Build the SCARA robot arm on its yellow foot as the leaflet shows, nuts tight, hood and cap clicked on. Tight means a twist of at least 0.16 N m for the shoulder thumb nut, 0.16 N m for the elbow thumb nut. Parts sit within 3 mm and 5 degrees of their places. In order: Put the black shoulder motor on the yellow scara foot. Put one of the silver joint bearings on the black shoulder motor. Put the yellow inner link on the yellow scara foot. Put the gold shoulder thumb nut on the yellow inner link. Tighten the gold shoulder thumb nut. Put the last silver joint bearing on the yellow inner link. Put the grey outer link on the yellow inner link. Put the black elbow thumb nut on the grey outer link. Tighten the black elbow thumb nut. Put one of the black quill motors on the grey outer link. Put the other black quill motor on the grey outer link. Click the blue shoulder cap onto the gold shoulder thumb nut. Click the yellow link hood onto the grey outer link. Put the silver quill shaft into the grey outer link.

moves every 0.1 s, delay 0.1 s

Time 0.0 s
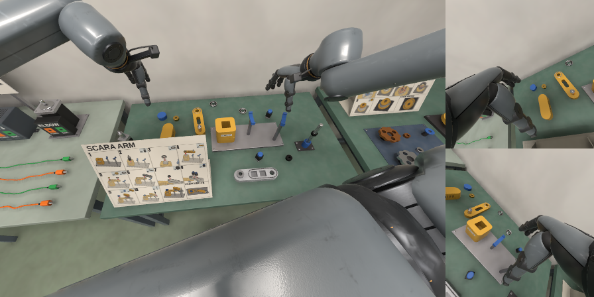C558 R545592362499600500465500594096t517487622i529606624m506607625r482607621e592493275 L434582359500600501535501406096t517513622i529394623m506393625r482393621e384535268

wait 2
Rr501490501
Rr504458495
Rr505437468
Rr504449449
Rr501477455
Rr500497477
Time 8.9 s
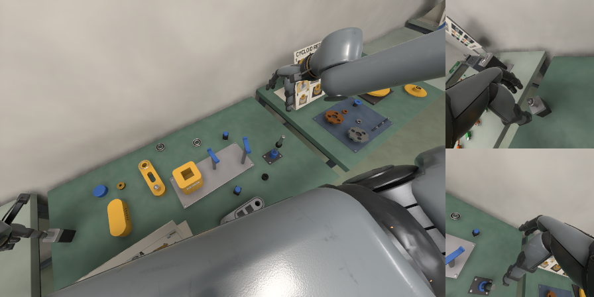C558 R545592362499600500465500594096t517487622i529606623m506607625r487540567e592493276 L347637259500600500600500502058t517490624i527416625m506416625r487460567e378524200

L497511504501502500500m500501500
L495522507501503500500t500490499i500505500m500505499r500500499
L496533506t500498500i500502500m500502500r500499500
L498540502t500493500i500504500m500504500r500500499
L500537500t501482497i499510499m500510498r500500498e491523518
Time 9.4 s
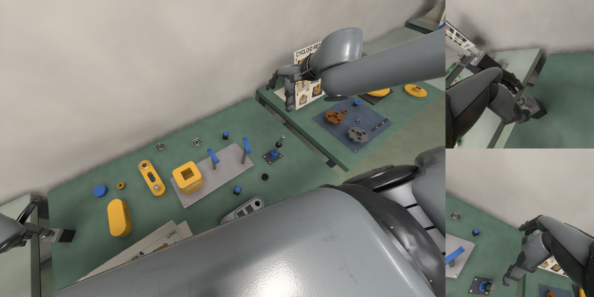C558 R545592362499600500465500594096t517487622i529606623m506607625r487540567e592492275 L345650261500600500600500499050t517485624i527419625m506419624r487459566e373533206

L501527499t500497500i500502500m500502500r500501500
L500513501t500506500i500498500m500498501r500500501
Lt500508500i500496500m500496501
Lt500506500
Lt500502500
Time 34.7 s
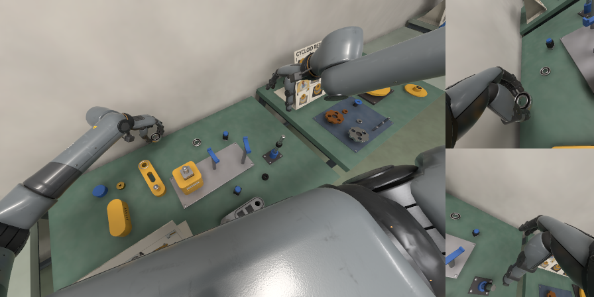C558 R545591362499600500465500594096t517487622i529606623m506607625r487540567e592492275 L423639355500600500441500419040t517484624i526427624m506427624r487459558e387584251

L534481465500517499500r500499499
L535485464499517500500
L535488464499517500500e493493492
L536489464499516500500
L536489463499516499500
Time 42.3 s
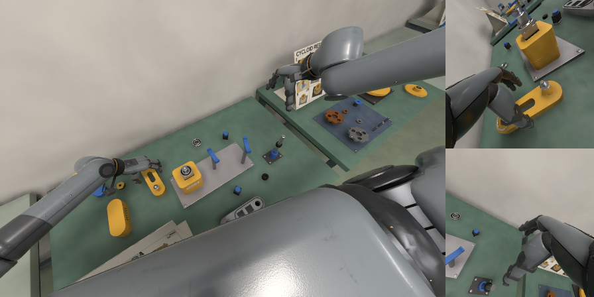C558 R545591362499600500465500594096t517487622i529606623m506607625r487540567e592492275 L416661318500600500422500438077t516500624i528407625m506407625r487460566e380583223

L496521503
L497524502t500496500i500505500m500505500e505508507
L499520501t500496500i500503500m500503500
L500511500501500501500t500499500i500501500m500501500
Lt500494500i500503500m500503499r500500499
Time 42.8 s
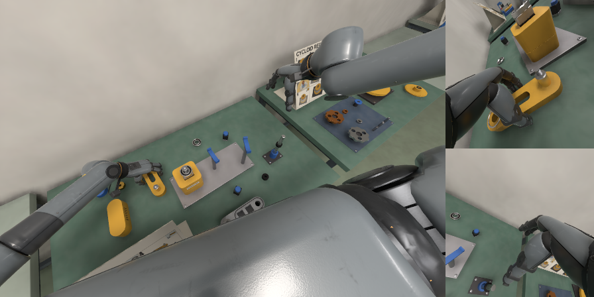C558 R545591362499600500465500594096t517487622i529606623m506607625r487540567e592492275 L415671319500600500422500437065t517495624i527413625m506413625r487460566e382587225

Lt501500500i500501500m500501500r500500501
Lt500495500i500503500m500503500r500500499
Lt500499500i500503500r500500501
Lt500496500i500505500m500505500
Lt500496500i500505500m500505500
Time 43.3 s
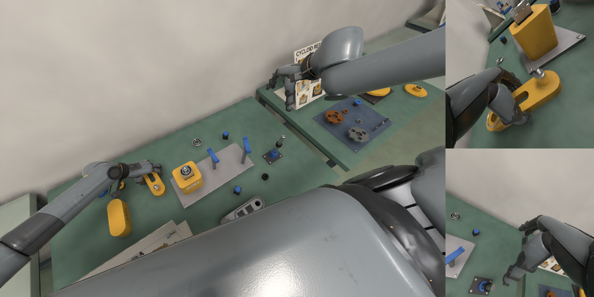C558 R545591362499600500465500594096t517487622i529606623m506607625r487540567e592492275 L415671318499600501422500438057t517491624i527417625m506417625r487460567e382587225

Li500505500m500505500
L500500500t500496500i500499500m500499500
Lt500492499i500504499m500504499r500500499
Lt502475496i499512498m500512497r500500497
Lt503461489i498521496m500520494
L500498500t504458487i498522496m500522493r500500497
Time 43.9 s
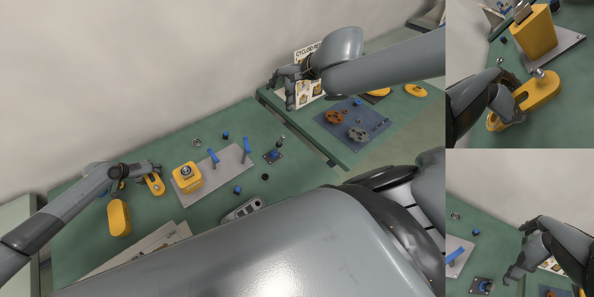C558 R545591362499600500465500594096t517487622i529606623m506607625r487540567e592492275 L415671318499600500422500438051t517487624i527420624m506419624r487460565e382587225

L500489500500497500500t504457486i498524495m500524493r500500497
L500478501500494500500i498525495r500500497
L500462501500489500500r500500497
L501450499500485500500i498524495r500500497
L500444500500483500500
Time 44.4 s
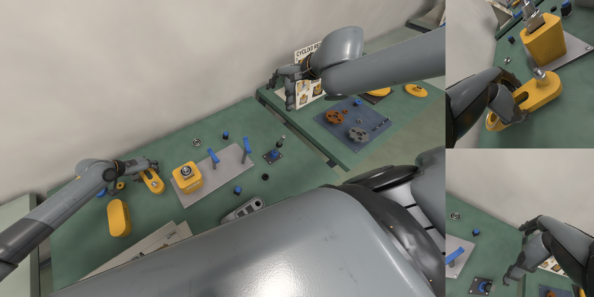C558 R546591362499600500465500594096t517487622i529606623m506607625r487540567e592492275 L415660318499600500430499428049t516486624i527421624m506420624r487460560e380584222

L501444500500482499500t506456485m500523493r500499498
L501445501500482499500
L503446502500481500500
L508447505499481500500r500499499
L514449509499482500500
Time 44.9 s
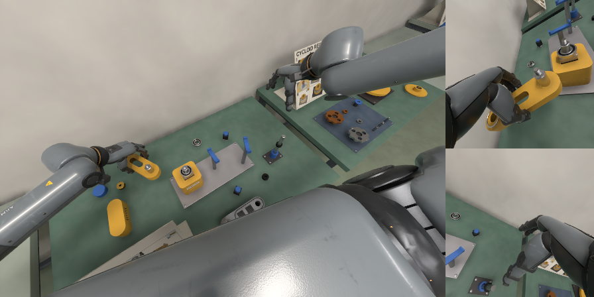C558 R546591362499600500465500594096t517487622i529606623m506607625r487540567e592492275 L416632319499600500458500409049t516486624i527421624m506420624r487459558e376575213

L523456517500482500500
L532466523500482500500
L540480528499481500500t505456486r500499499
L545490528499481500500
L550496523500482500500
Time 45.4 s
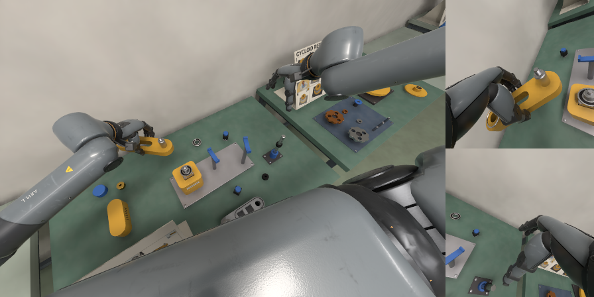C558 R546591362500600500465500594096t517487622i529606623m506607625r487540567e592492275 L431615330499600499492499400049t516486624i527421624m506420624r486457557e380582228

L552498515500482500500
L554499504500482500500
L555498495500482500500
L553498487500482500500
L551500482500482500500
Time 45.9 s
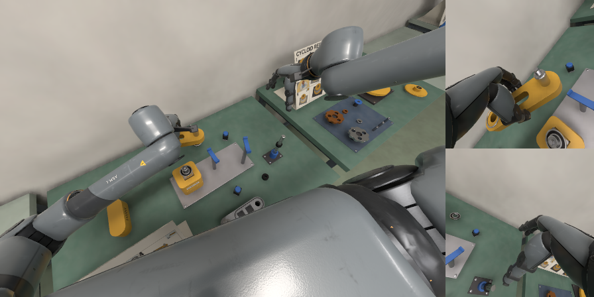C558 R545591362500600500465500594096t517487622i529606623m506607625r487540567e592492275 L458614334500600499526500403049t516486624i527421624m506420624r486457556e397595253

L547508481500482500500
L539517484500483500500
L524522490500487500500
L510522495499492500500
L501514498499496500500
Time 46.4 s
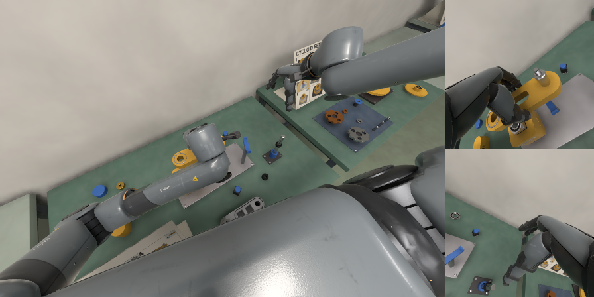C558 R545591362499600500465500594096t517487622i529606623m506607625r487540567e591492275 L477622327499600500553500415049t516486624i527421624m506420624r486457556e417603261

hold
hold
hold
hold
hold
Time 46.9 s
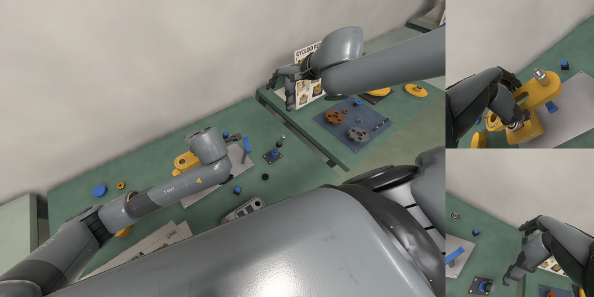C558 R545591362499600500465500594096t517487622i529606623m506607625r487540567e591492275 L477625327499600499555500416049t516486624i527421624m506420624r486457556e418604260

Le496497503
L500498500e488487511
Le481476519
Lt506456485e479469523
L500498499e480466524
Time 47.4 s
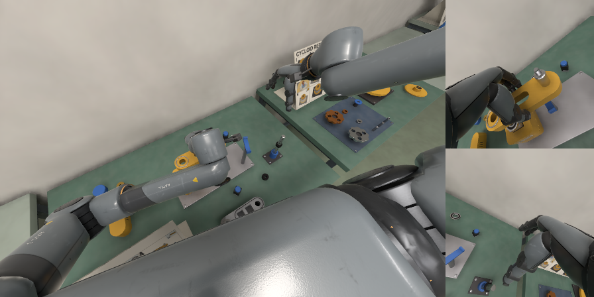C558 R545591362499600500465500594096t517487622i529606623m506607625r487540567e592492275 L478625327499600500555500416049t516486624i527421624m506420624r486457556e414599265

Le482464524
Le485462523
Le488459522
L500497499e492458521
Le495458519
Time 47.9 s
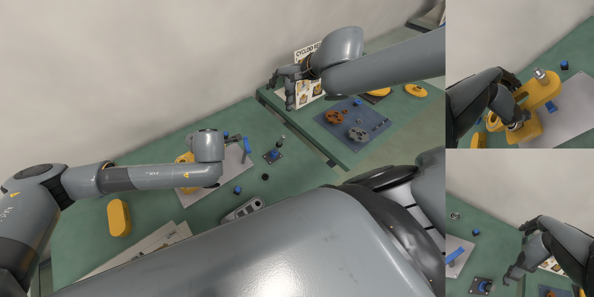C558 R545591362499600500465500594096t517487622i529606623m506607625r487540567e592492275 L478625327499600500555500416049t517486624i527421624m506421624r486457556e405575279

Le498470513
hold
L499498499
hold
hold
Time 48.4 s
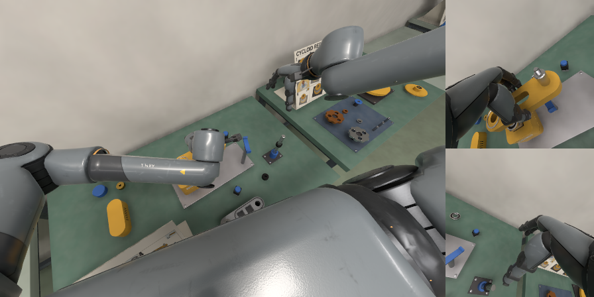C558 R545591362499600500465500594096t517487622i529606623m506607625r487540567e591492275 L477625327500600500555500416049t517486624i527421624m506421624r486457556e404568282

hold
L499500499501499500500
L497501498
L497503498
L499503499
L500504500
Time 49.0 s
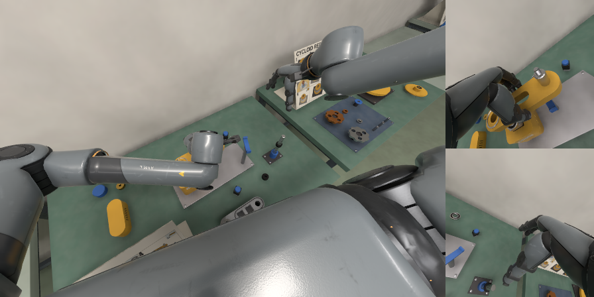C558 R545591362499600500465500594096t517487622i529606623m506607625r487540567e591492275 L476627326500600500556501417049t517486624i527421624m506421624r486457556e404569281

L501504500
L500504499
L500503499e501498501
L500503499
L500503500
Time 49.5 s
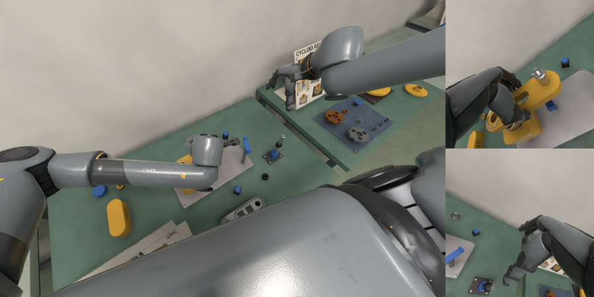C558 R545591362499600500465500594096t517487622i529606623m506607625r487540567e591492275 L476630326499600500556501417049t517486624i527421624m506421624r486457556e404569281

L500504499
L500504499
L500504499
L500504499
L500504499
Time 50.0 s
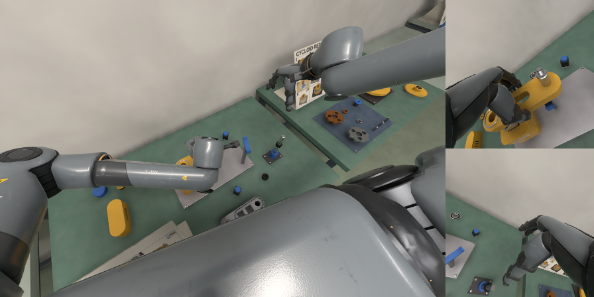C558 R545591362499600500465500594096t517487622i529606623m506607625r487540567e592492275 L477633326499600500555501417049t517486624i527421624m506421624r486457556e404570281

L499505499
L499505499
L500498499500500500500
L499497499
hold
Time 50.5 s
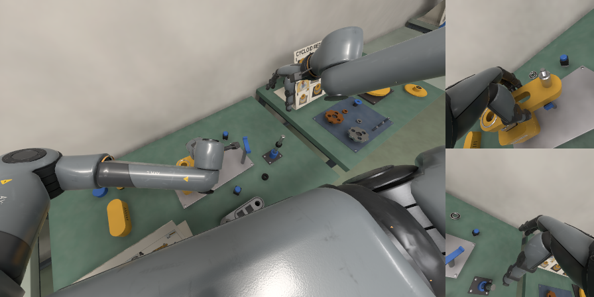C558 R545591362499600500465500594096t517487622i529606623m506607625r487540567e591492275 L477634327499600500555501417049t518487624i526421624m506421624r486457556e405571281

hold
hold
hold
L499498499501499499500
L499497499
L499495499
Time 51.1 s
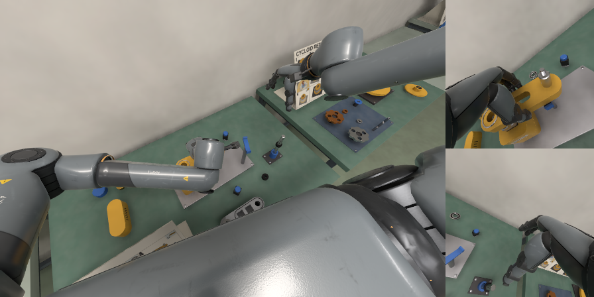C558 R545591362499600500465500594096t517487622i529606623m506607625r487540567e591492275 L477634327499600500556501417049t518487624i526421624m506421624r486457556e405571281

Lt503456485i498523495m500522494
hold
hold
hold
hold
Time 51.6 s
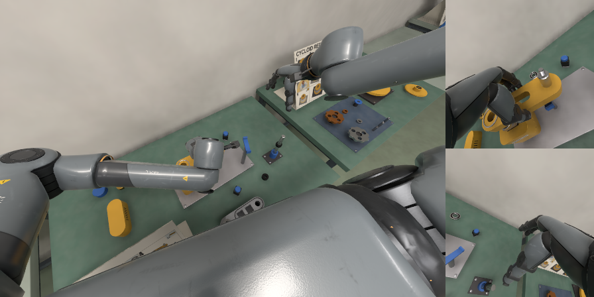C558 R545591362499600500465500594096t517487622i529606623m506607625r487540567e591492275 L477633326499600501556501417049t517486624i527421624m506421624r486457556e405571281

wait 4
L500498499501497499500
L500499499501496499500
L500501499500497499500
L500503499
L499505498
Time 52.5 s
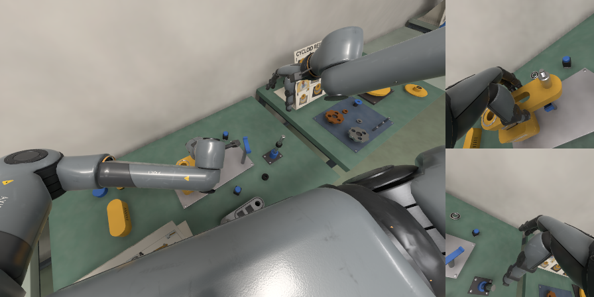C558 R545591362499600500465500594096t517487622i529606623m506607625r487540567e592492275 L477633327500600501559501419049t515486623i526421624m506420624r486457556e405572281

L499506498
L499507498
L499497499
L499497499
Lt507456485
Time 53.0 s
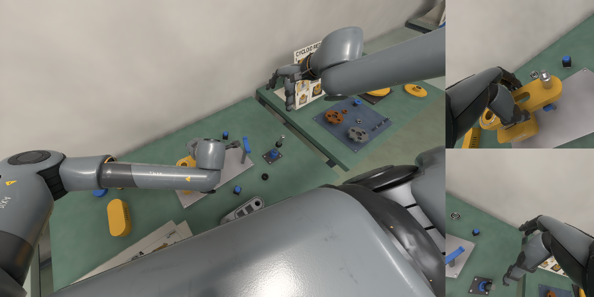C558 R545591362499600500465500594096t517487622i529606623m506607625r487540567e592492275 L477634327500600501559501419049t515486623i526421624m506420624r486457556e406573281

hold
hold
hold
L500497499
L500496499
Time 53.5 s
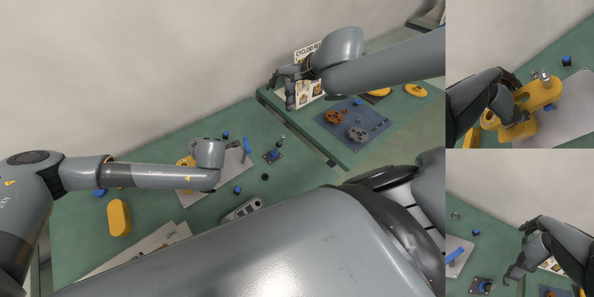C558 R545591362499600500465500594096t517487622i529606623m506607625r487540567e591492275 L477634327500600501559501420049t516486623i526421624m506420624r486457556e406573281

hold
hold
hold
Lt508456486
hold
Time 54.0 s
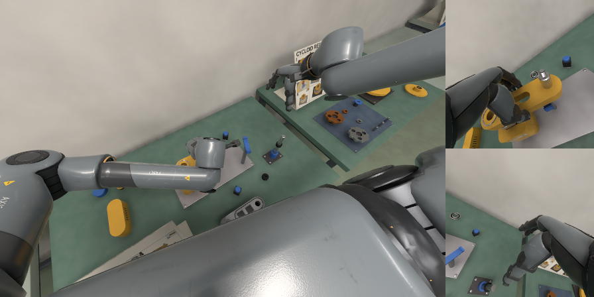C558 R545591362499600500465500594096t517487622i529606623m506607625r487540567e592492275 L477633327500600501559501419049t516486623i526421624m506420624r486457556e406573281

hold
L500498499501499499500
L500498499501496499500
L500499498501496499500
L500501499
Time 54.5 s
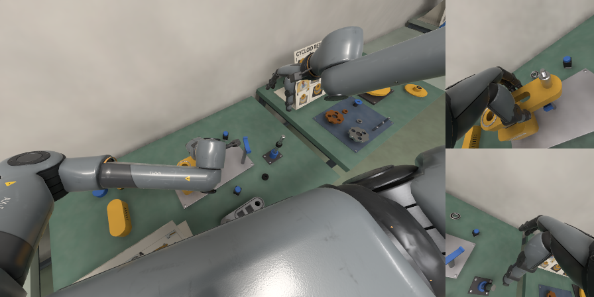C558 R545591362499600500465500594096t517487622i529606623m506607625r487540567e592492275 L477633326501600501561501421049t517487624i526421624m506421624r486457556e406573281

L499504500
L499505500
L500498500500500500500
L500498500500499500500
L500498500500499499500
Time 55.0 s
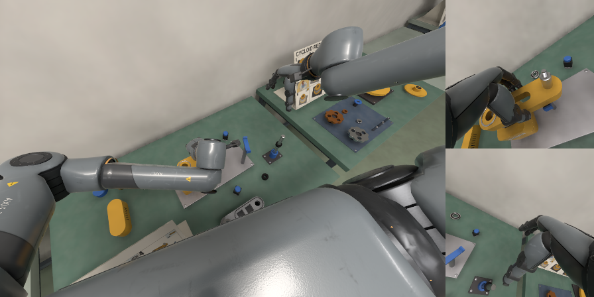C558 R545591362499600500465500594096t517487622i529606623m506607625r487540567e592492275 L477634326500600502562501421049t517487624i526421625m506421624r486457556e406574281

hold
hold
hold
L500497500
L500495500501499499500
hold
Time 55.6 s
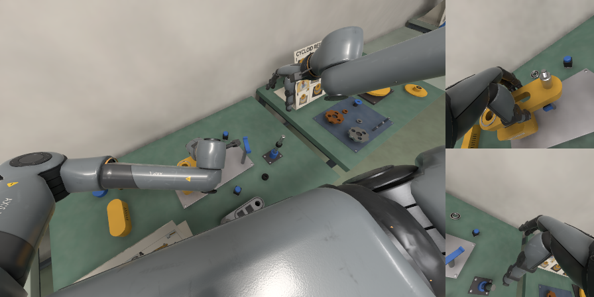C558 R545591362499600500465500594096t517487622i529606623m506607625r487540567e592492275 L477634326501600501562500421049t517487624i526421625m506421624r486457556e406574280

hold
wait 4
L499498499
hold
hold
hold
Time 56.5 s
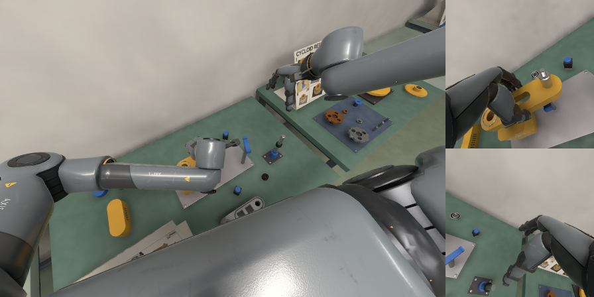C558 R545591362499600500465500594096t517487622i529606623m506607625r487540567e592492275 L477633326502600502562501421049t517487624i526421624m506421624r486457556e405574280

L500499500500499500500
L500501500
hold
hold
L500501500
L499500500
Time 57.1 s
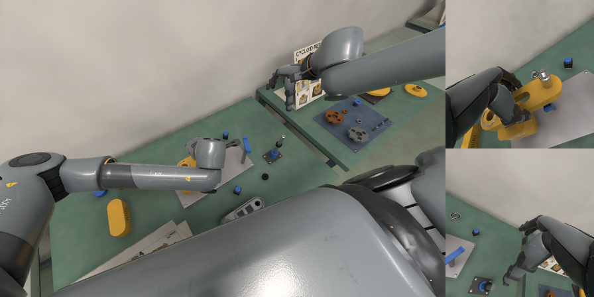C558 R545591362499600500465500594096t517487622i529606623m506607625r487540567e592492275 L477633326501600502562501422049t517487624i526421624m506421624r486457556e406574280

L499499500
L499499501
L500498501
L500498499
hold
L499498500
L499497499
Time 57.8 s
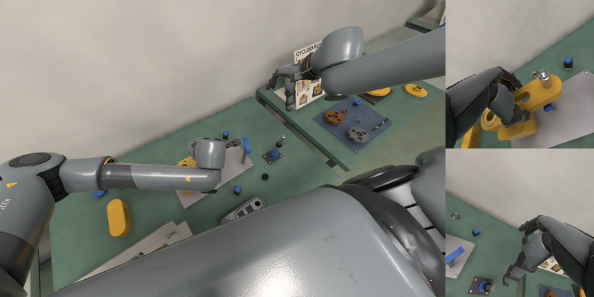C558 R545591362499600500465500594096t517487622i529606623m506607625r487540567e592492275 L477633326502600502562501422049t517487624i526421624m506421624r486457556e406574280

L499499498
L500500498
L500501498
L500501499
L500501499
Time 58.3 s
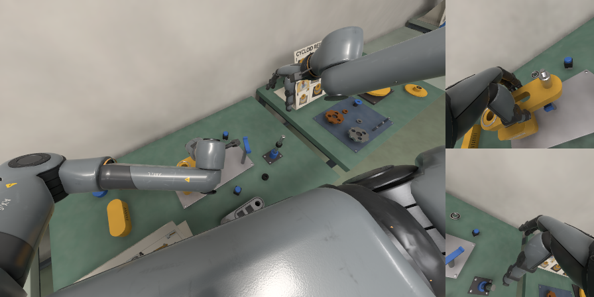C558 R545591362499600500465500594096t517487622i529606623m506607625r487540567e592492275 L477633326501600502562501422049t517487624i526421625m506420624r486457556e406574280

L500499498
L499497500
L499498501
L499499500
L499500500501500500500
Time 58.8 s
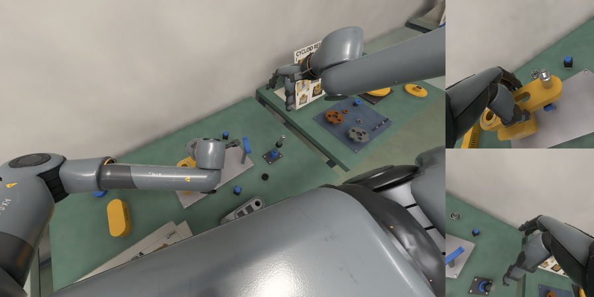C558 R545591362499600500465500594096t517487622i529606623m506607625r487540567e592492275 L477633326501600502562500421049t517487624i526421625m506421624r486457556e406574280

L500501501500501500500
hold
L500500500499500500500
L500501500499500501500
hold
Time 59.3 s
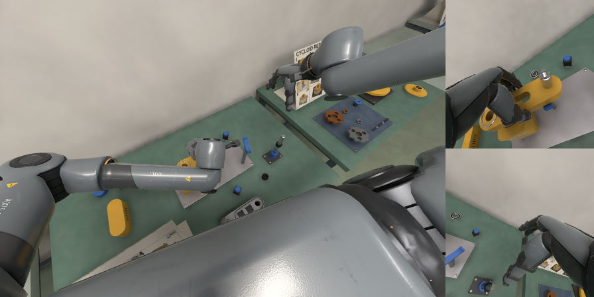C558 R545591362499600500465500594096t517487622i529606623m506607625r487540567e592492275 L477634326500600501561500420049t517487624i526421625m506421624r486457556e406574280

L500502500500499501500
hold
L500501500500498501500
hold
hold
